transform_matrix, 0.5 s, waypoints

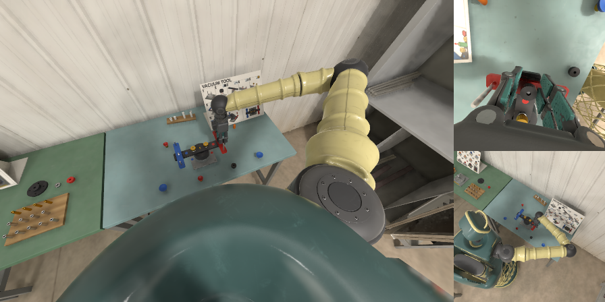R 579 -315 125, -1 1 -100, -96 28 1, 38. Base. Head -33 57. Camera 108 -49 809, 46 -29 -84, -54 -84 -1
matrix: -0.281 -0.960 -0.006 0.579 -0.960 0.280 0.008 -0.315 -0.006 0.008 -1.000 0.125; gripper: 0.038
base: 0.000 0.000 0.000
head: -0.573 0.988

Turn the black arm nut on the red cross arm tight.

matrix: 0.200 -0.980 0.002 0.581 -0.980 -0.200 -0.002 -0.296 0.003 -0.001 -1.000 0.125; gripper: 0.036
head: -0.572 0.988
